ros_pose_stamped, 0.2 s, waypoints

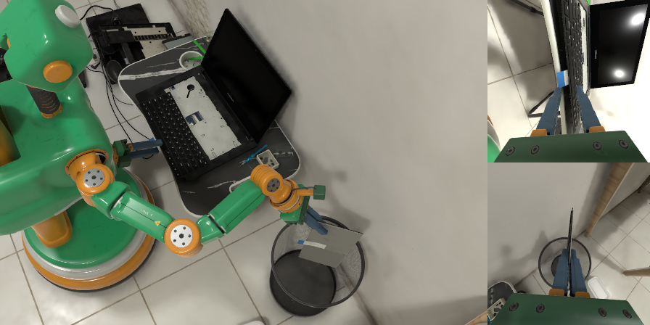R 487 -458 536, 48 -46 -75, -71 -71 -2, 3. L 271 50 277, 92 -4 -38, 38 -1 92, 30. Camera 78 -690 1649, 26 37 -89, 87 -48 6
right_pose: {position: {x: 0.4873, y: -0.4582, z: 0.5359}, orientation: {x: 0.863, y: -0.360, z: 0.331, w: 0.129}}
right_gripper: {position: 0.0028}
left_pose: {position: {x: 0.2714, y: 0.0503, z: 0.2774}, orientation: {x: 0.596, y: 0.578, z: 0.383, w: 0.404}}
left_gripper: {position: 0.0301}

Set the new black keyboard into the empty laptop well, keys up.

right_pose: {position: {x: 0.4873, y: -0.4569, z: 0.4861}, orientation: {x: 0.864, y: -0.360, z: 0.328, w: 0.129}}
right_gripper: {position: 0.0000}
left_pose: {position: {x: 0.2834, y: 0.0495, z: 0.2783}, orientation: {x: 0.596, y: 0.578, z: 0.384, w: 0.404}}
